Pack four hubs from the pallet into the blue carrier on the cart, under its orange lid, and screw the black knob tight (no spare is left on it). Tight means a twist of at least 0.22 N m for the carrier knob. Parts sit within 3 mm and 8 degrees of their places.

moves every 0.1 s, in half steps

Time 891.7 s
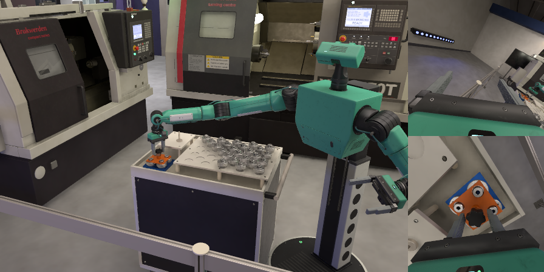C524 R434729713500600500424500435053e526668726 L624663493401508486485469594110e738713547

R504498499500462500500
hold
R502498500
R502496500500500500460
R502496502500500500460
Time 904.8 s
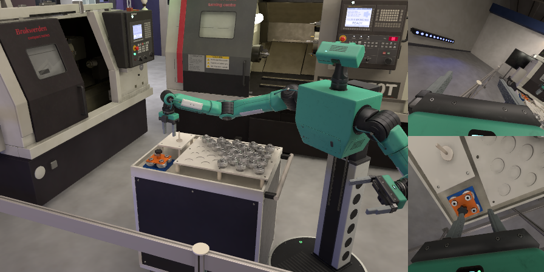C524 R451699712500600500583500445056e534673742 L624663493401508486485469594110e738712547

done
